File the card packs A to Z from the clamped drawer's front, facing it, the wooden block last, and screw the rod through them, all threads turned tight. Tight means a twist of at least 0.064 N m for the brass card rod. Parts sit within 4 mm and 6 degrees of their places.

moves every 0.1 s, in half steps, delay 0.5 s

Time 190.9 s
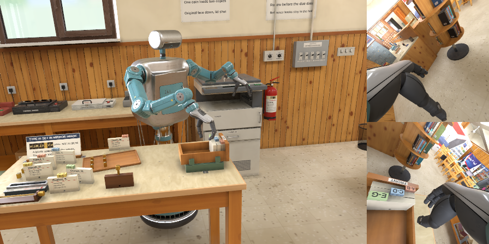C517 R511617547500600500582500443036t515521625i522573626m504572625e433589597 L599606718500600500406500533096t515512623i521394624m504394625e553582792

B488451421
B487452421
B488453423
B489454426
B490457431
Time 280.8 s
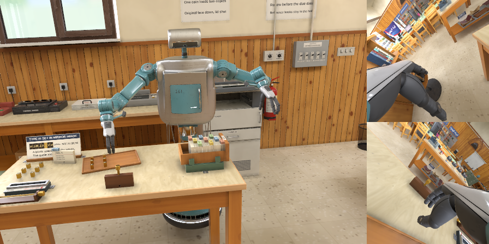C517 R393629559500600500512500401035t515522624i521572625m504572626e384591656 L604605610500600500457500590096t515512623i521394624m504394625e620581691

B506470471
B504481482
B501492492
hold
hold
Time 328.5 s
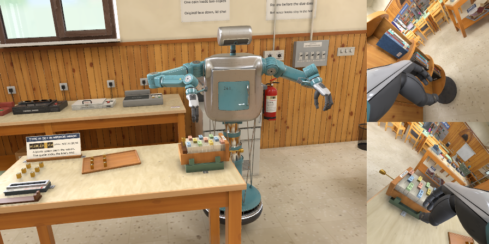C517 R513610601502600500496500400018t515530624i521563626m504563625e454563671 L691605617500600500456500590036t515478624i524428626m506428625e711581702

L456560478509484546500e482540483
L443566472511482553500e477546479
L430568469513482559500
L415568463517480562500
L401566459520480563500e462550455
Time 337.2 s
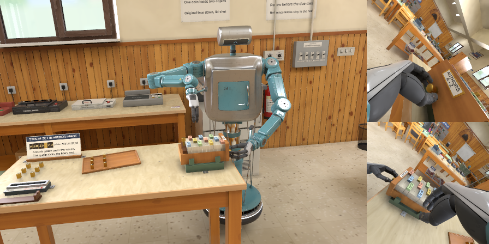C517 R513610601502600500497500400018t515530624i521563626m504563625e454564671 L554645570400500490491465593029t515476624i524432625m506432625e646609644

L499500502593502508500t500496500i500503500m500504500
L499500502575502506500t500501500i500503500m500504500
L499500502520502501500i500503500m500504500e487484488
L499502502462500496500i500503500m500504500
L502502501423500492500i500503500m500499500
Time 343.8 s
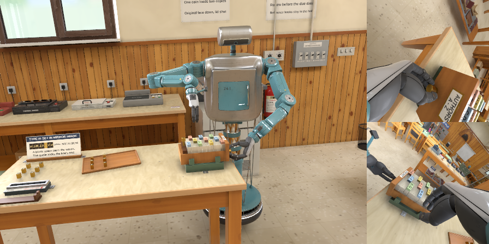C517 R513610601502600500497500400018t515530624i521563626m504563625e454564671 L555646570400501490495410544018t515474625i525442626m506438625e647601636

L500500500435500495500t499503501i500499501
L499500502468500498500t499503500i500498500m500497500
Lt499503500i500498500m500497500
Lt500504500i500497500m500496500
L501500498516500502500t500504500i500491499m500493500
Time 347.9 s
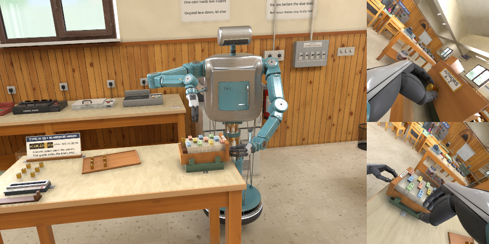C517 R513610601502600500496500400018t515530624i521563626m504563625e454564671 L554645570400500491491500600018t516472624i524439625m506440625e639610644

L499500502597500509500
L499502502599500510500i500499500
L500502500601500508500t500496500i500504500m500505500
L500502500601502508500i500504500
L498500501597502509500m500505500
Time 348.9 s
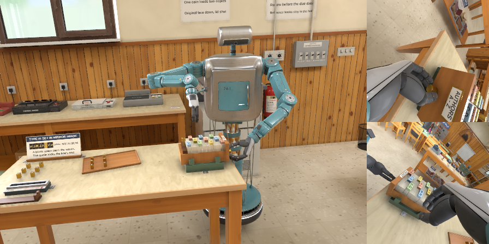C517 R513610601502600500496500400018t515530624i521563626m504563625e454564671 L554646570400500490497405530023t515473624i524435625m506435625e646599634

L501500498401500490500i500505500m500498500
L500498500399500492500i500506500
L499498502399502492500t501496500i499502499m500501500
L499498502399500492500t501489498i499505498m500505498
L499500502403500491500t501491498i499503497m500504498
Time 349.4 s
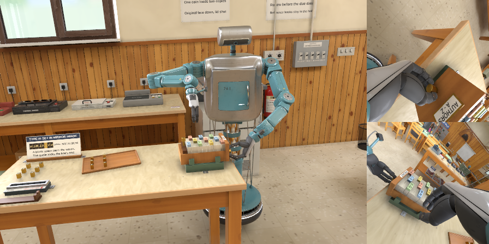C517 R513610601502600500497500400018t515530624i521563626m504563625e454564671 L554646570400500490498402519020t515474624i524439625m506440625e645599634

L499502502411498493500t500497499i500498499m500499499
L500502500435498495500t499503501i500492500m500494501
L500502500468500498500t499504501i501490500m500492501
Lt499505501i499491500m500493501
Li499495500
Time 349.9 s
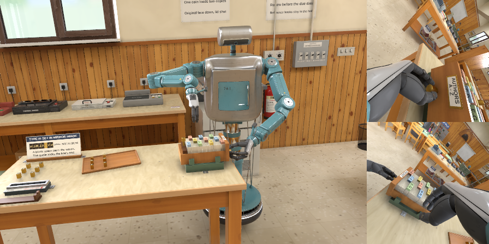C517 R513610601502600500496500400018t515530624i521563626m504563625e454564671 L554645570400500491492454589016t515472624i524442626m506439625e648608643

L501500498516498502500t500501500m500499500
L501500498543498503500
L502500501571500506500
L502500501589500509500
L499500502593500508500
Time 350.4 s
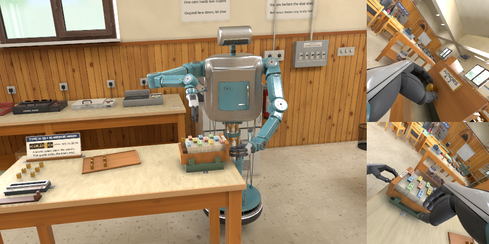C517 R513610601502600500496500400018t515530624i521563626m504563625e454564671 L554645570400500491491500600028t515475625i524432625m507431625e639610644

L499502502591500508500e522452456
L500502500587500507500t500496500i500503500m500504500e507450456
L502502499591500508500t500494500i500504500m500505500
L499500502595502509500t500494500i500505500m500505500
L500498500591502510500t500499500i500505500m500505500
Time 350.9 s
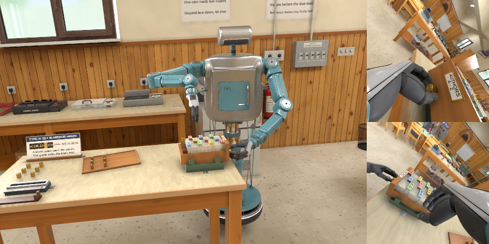C517 R513610601502600500497500400018t515530624i521563626m504563625e454564671 L555645570400500490491457590029t515475625i523431625m507431625e647609644

L498500501578502508500t501501500i500505500m500505500
L498500501547500504500i500505500m500505500
L499498502516500500500i500505500m500506500
L500500500i500505500m500501500
Lt500493498i500502499m500503498
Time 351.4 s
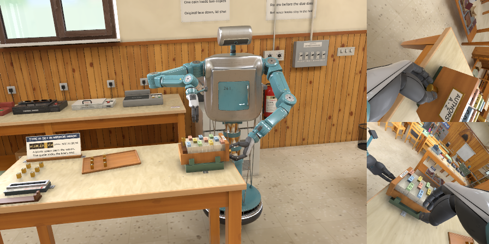C517 R513610601502600500496500400018t515530624i521563626m504563625e454564671 L555645570400500490498402520021t515471625i523435625m506436625e644599634

Lt501486496i499505497m499506496
Lt501483495i499506497m499508496
Lt501488497i499506498m499507497
L502500501494500500500
L502502501470500496500
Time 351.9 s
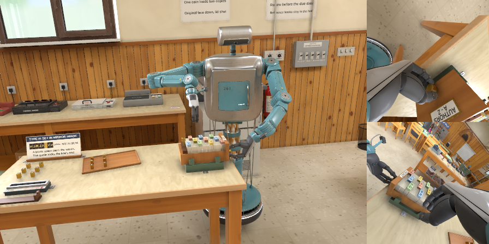C517 R513610601502600500496500400018t515530624i521563626m504563625e454564671 L554646571400500490501400492018t515473625i524440626m507440627e639596632

L502502499442500493500
L502502499417500492500e553522518
L502502499405500491500t501486496i499506498m500507497
L502500499401500490500t501484495i499507498m500508497
L500500500399500492500t501482494
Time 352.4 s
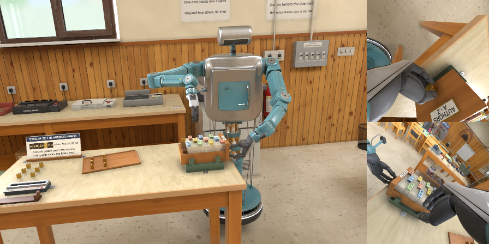C517 R513610601502600500496500400018t515530624i521563626m504563625e454563671 L554645570400500491500400496014t516469624i524440625m506440625e641597633

L500500500399500492500
L502500501401500492500t500488496i499505498m500506497
L501500498407500492500t500497499i499502499m500502499
L501500498422498492500t500501500i500499500m500499500
L502500501453498496500t500501500i500498500
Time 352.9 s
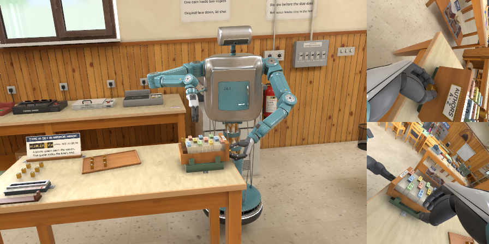C517 R513610601502600500496500400018t515530624i521563626m504563625e454564671 L554645570400501491493426567014t516470624i524441625m506441625e649605640

Lt500501500i500498500m500497500
Lt499502500i500498500m500497500
L500500500508500502500t499506500i500492500m500492500
L500500500532500502500i500493500
L501500498559500505500t500503500
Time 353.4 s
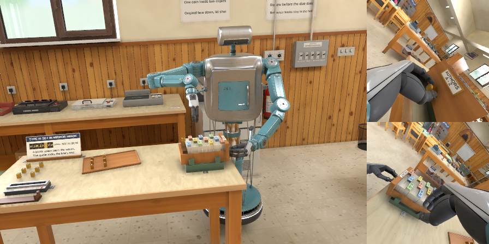C517 R513610601502600500496500400018t515530624i521563626m504563625e454564671 L554645570400500491491497600016t516471624i524440625m506440625e639610645

L500500500583500508500t500499500
L500500500593500508500
L499500502593500508500
L502502501587500507500t500499500m500502499
L500502500589500507500t500495500i500504500m500505499
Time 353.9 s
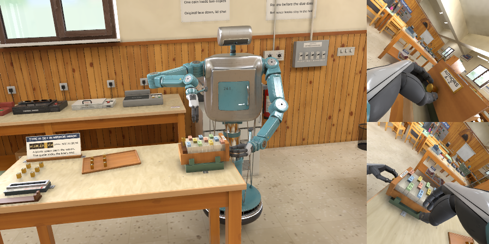C517 R513610601502600500496500400018t515530624i521563626m504563625e454564671 L554645570400500490491485598030t515477624i524433625m506432626e644610645

L500502500595500509500m500505500
L498500501594502511500
L499500502585502508500t500501500i499504500m501504500
L499498502538502504500i500504500m501505500
L499500502478500498500i500504500m500505500
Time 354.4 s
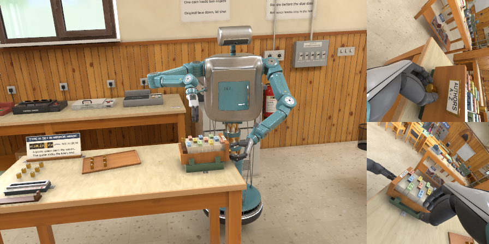C517 R513610601502600500496500400018t515530624i521563626m504563625e454564671 L554646570400500490494423564029t515475624i524432625m506431625e650603638

L500502500432500492500i500504500m500499500
L501500498409500490500i500504500m500498500e547520519
L501500498401500490500i500504500
L499498502399500492500i500505500
L499496504399500492500i500505500
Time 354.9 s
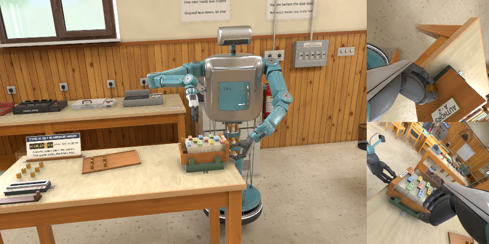C517 R513610601502600500496500400018t515530624i521563626m504563625e454564671 L554645570400500491500400500020t515473624i524438625m507438625e641597633

L499498502399500492500t500495499i499501499m500502499
L500500500405500491500t500496500i499500499m500501500
L498500499413500491500t500499500i500494499m500498500
L499502502441498495500t500503500i500491500m500494500
L500502500473498499500t499503500i500491500m500493500
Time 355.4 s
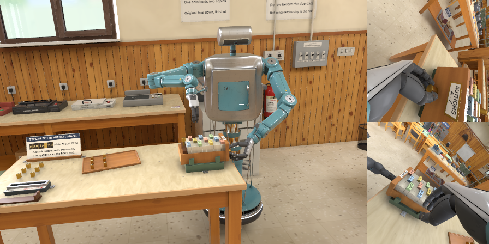C517 R513610601502600500496500400018t515530624i521563626m504563625e454564671 L554646570400500491493435575019t515474624i525442626m507437625e649607642

Li499493500
L501498498i499497500
L501500498522500502500t500501500
L501500498550500505500
L502500501575500507500
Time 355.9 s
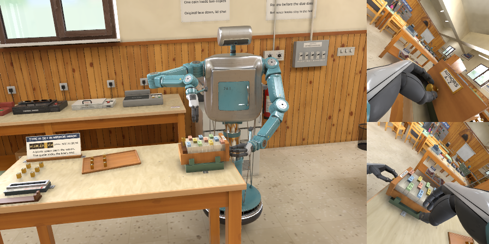C517 R513610601502600500496500400018t515530624i521563626m504563625e454564671 L554645571400501491491497600021t516472624i525438625m507436625e640611645

L501500502591500510500
L500500500593500508500
L500502500587500507500e519448453
L500504500583500506500t500496500i500504500m500504500
L499502502589502507500t500495500i500505500m500505500
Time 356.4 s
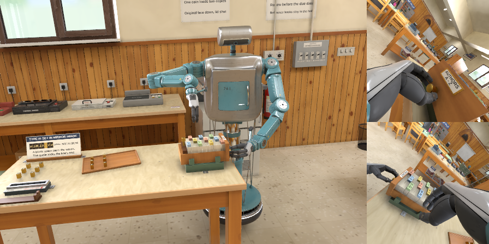C517 R513610601502600500497500400018t515530624i521563626m504563625e454564671 L554645570400500490491477597029t515475624i523431626m507431625e645610645

L499500502594502511500t500495500i500506500m500505500
L500498500591500510500t500501500i500506500m500505500
L498498501577500508500i500506500m500505500
L498498501545502504500i500506500m500505500
Lm500501500
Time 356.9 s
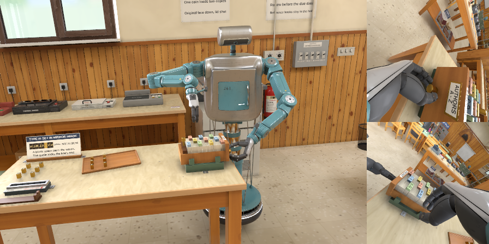C517 R513610601502600500496500400018t515530624i521563626m504563625e454563671 L555646570401500490494418558028t515475624i523432626m507431625e650602637

L500498500500500500500t501495499i500502499m499502499
Lt501488498i499504498m499504498
Lt502482495i498508496m499508496
L500500500t501488497i499507497m500507497
L500502500480500497500t501490497m500506497
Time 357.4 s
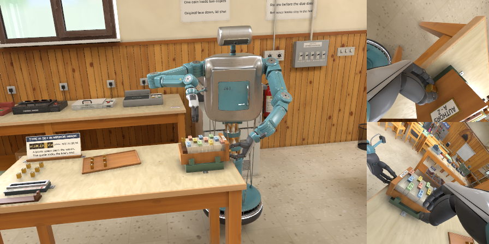C517 R513610601502600500496500400018t515530624i521563626m504563625e454564671 L554646570400500491501400492020t515474624i524440626m507438626e639596632

L500502500452500495500
L502502499425500493500m500505498
L502502499409500490500
L502502499403500491500t501487496m500506498
L502500501403500491500t502485496i498507498
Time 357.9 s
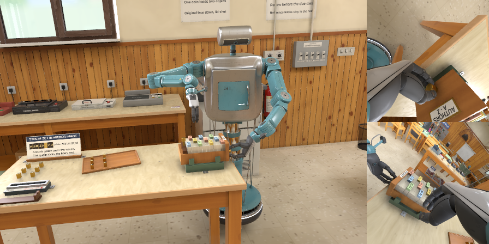C517 R513610601502600500496500400018t515530624i521563626m504563625e454563671 L554645570400500491501400493014t515469624i524441625m506439625e640596632

L500500500403500493500t502484495m500507497
L501500498401500492500i498508498
L501500498403498491500t500492498i499504499m500504499e459532528
L501500498411498491500t500501500i501500500m499500500
L500500500438500494500t500501500i500499500m500499500
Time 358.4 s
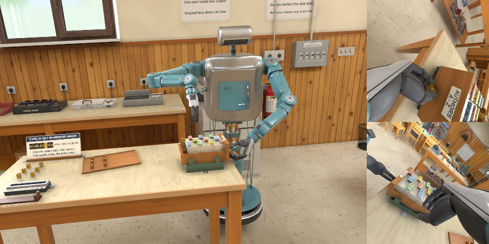C517 R513610601502600500496500400018t515530624i521563626m504563625e454563671 L554645570400500491495416555014t515470624i524441625m506440625e649602637

L500500500471500499500t500501500i500498500m500498500
Lt499502500i500498500m500497500
Lt499503500i500496500m500496500
L501500498518500501500t499505500i500493500m500493500
L501500498547500504500t500503500
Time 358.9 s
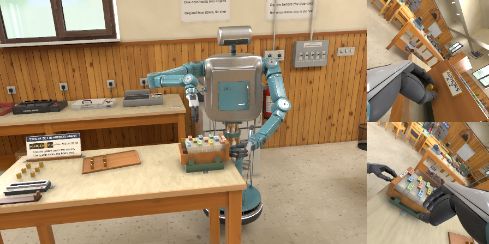C517 R513610601502600500496500400018t515530624i521563626m504563625e454564671 L554645570400500491491487599015t515471624i524441625m506440625e642610645

L502500501573500507500t500501500i500495500
L499500502589500509500
L499500502591500508500
L500502500585500508500
L500502500581500507500t500498500i499503500m500503500
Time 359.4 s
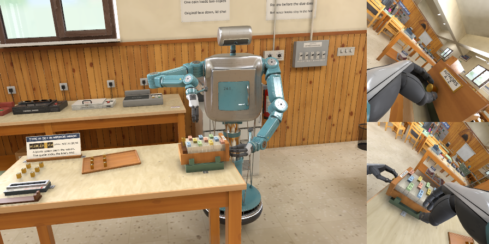C517 R513610601502600500496500400018t515530624i521563626m504563625e454564671 L554645570400500491491491599026t515475624i524435625m506434625e642610644

L502502499587500507500t500496500i499506500m500505500
L499500502595502509500t500496500m500505500
L498498501593502510500t500496500i500506500m500505500
L498498501577502508500t500502500i500506500m500505500
L499500502520500501500i500506500m500505500
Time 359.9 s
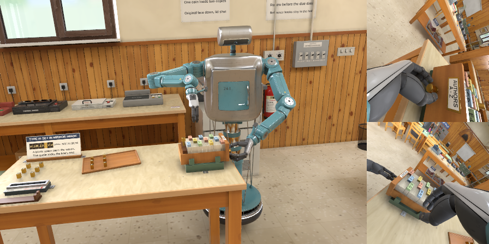C517 R513610601502600500496500400018t515530624i521563626m504563625e454564671 L554645570400499490494430571029t515475624i524431625m506431625e650604639

L499502502462500494500i500506500m500501500
L502500501422500492500t501493499i500503499m500502499
L501498498407500492500t501485497i499505497m500505497
L500498500403500491500t502480495i498507496m500508496
L499498502405500491500
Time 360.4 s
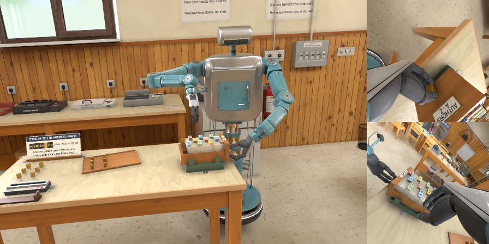C517 R513610601502600500496500400018t515530624i521563626m504563625e454564671 L554645570400499491500400501019t515472624i524439626m506438625e641597633

L499500502405502491500i499508497m499508497
L499500502403500491500t501486496i499507498m499507498
L500500500405500491500t500494499i499503499m500503499e457524520
L500502500415498492500t500501500i499500500m501500500
L500502500443500495500t499502500i500499500m501499500
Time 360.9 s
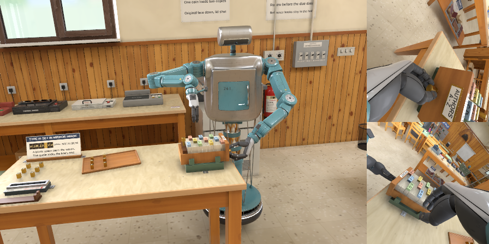C517 R513610601502600500496500400018t515530624i521563626m504563625e454564671 L554645570400501490494419558014t515471624i524442625m506440624e649602637

Lt499502500i500498500m500498500
L500500500496500501500t499502500i500498500m500497500
L500500500502498501500t500504500i500495500m500494500
L500500500524498502500t500504500i500491500m500493500
L501502498552500506500t500502500i500493500
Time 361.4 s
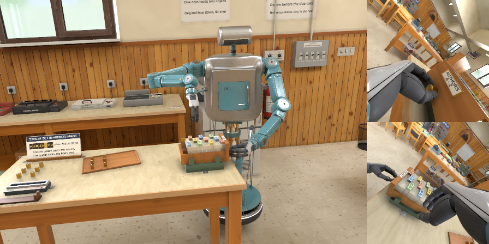C517 R513610601502600500496500400018t515530624i521563626m504563625e454564671 L554645570400500491491495599016t516471624i524441625m507440625e640610644

L501500498577500508500
L500500500591500508500
L499500502599502510500
L502502501601500508500t500498500i500501500m500501500e515454459
L503502497602500506500t500495500i500505500m500505500
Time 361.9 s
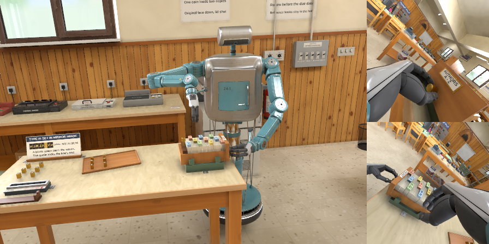C517 R513610601502600500496500400018t515530624i521563626m504563625e454564671 L554645570400500490490494599026t516475624i524436625m507434625e641611645

L499502504601502510500
L498498501593502510500t500495500i500505500m500505500
L499500502585502508500t500501500i500505500m500505500
L499500502557502505500i500505500m500505500
Li500505500m500505500
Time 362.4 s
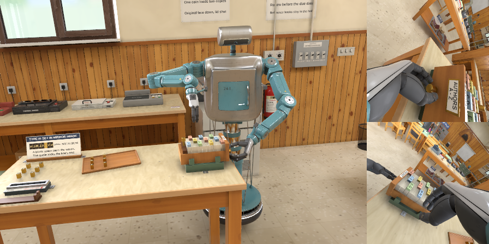C517 R513610601502600500496500400018t515530624i521563626m504563625e454563671 L555646570401500490493424564029t516475624i524431625m507431625e649604639

Li500505500m500499500
Lt500494499i499502499m500502499
Lt501487497i499505498m499505497
Lt501481494i498508496m499509496
L500500500490500497500t501489497i499506498m499506498
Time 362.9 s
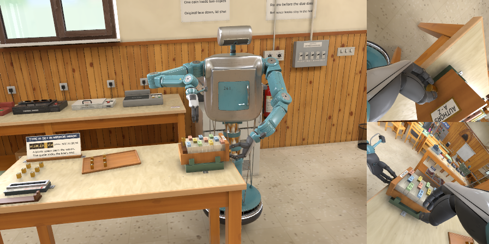C517 R513610601502600500496500400018t515530624i521563626m504563625e454563671 L554646570400499491501400492019t515473624i524440626m507439626e638597633

L500500500464500495500t501489497i499507498m500507498
L500502500436500493500
L500502500415500492500t500488497e554528523
L500500500405500491500t500486496m500507497
L500500500401500492500t500483495i498507497
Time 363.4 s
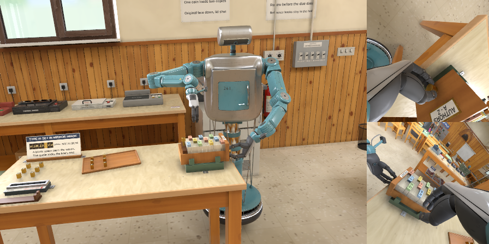C517 R513610601502600500496500400018t515530624i521563626m504563625e454563671 L554645570400500491501400493014t515469624i524441625m506440625e639597633

L500498500399500492500t501482494m499508496
L500498500397500491500
L500500500401500492500t500490497i499505498m500505498
L500500500409500492500t500499500i500501500m501501500
L500500500429498494500t500501500i501500500m501499500
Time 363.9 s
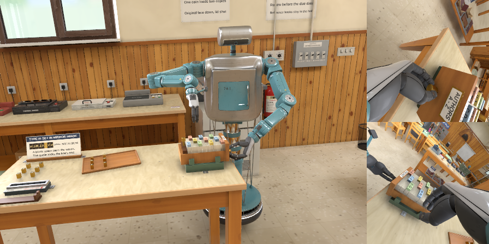C517 R513610601502600500496500400018t515530624i521563626m504563625e454564671 L554646570400501491494417556014t516470624i524442625m506441625e649604639

L500500500462498496500t500502500i500499500m500499500
L500500500488500499500t500502500i500498500m500498500
Lt500503500i500497500m500497500
L500500500512500503500t499505500i500491500m500492500
L501500498538498504500t499503500
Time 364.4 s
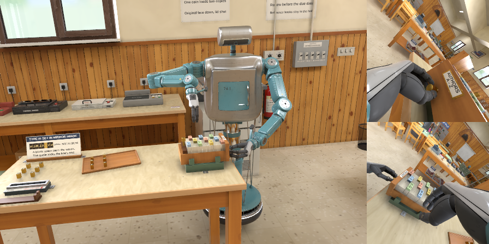C517 R513610601502600500496500400018t515530624i521563626m504563625e454564671 L554645570400500491491483598015t516470624i524441625m506440625e643610644

L501502498564500507500t499501500i499494500
L502500501585500508500
L500500500595500509500
L499500502601500510500
L500502500601500508500
